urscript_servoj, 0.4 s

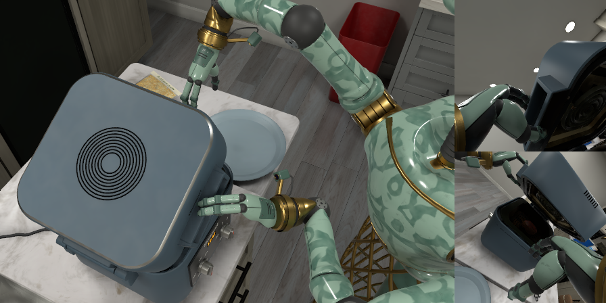R joints 144 14 -63 84 64 -82 -116, 360 -395 260, 0 0 -100, 83 56 0, 68, tips 13 -1 105, 18 79 105, 3 80 105. L joints 81 -2 78 105 -31 106 -62, 446 -94 304, 92 -33 -22, -33 -31 -89, 39, tips 12 -12 104, 19 -63 105, 4 -64 105. Torso joints 785. Camera 546 301 975, -20 -59 -78, -94 33 0
servoj([2.5180, 0.2529, -1.1036, 1.4684, 1.1083, -1.4309, -2.0197]) # right
rq_move(40) # right
set_thumb([0.013, -0.001, 0.105]) # right
set_index([0.018, 0.079, 0.105]) # right
set_middle([0.003, 0.080, 0.105]) # right
servoj([1.4209, -0.0319, 1.3695, 1.8370, -0.5474, 1.8507, -1.0795]) # left
rq_move(131) # left
set_thumb([0.012, -0.012, 0.104]) # left
set_index([0.019, -0.063, 0.105]) # left
set_middle([0.004, -0.064, 0.105]) # left
set_torso([0.785])

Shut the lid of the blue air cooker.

servoj([2.5231, 0.2488, -1.1064, 1.4765, 1.1070, -1.4308, -2.0229]) # right
rq_move(39) # right
set_index([0.018, 0.080, 0.105]) # right
servoj([1.3282, -0.0971, 1.1438, 1.6856, -0.8036, 1.8604, -1.1329]) # left
rq_move(178) # left
set_thumb([0.014, -0.042, 0.096]) # left
set_index([0.017, -0.046, 0.101]) # left
set_middle([0.004, -0.054, 0.102]) # left
